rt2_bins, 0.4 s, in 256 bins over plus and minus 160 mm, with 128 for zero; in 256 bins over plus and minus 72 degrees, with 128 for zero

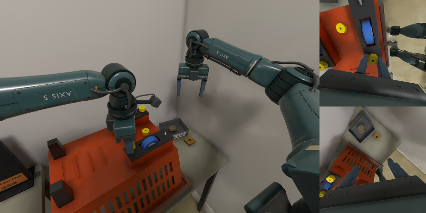R 517 -400 367, 0 1 -100, -54 -84 0, 83. L 399 -94 329, 0 0 -100, -95 30 0, 27. Base. Camera 107 -41 663, 73 -38 -57, -46 -89 0

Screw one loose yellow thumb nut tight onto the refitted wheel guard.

0 128 128 128 128 128 128 62 128 128 122 127 128 137 200 128 128 128
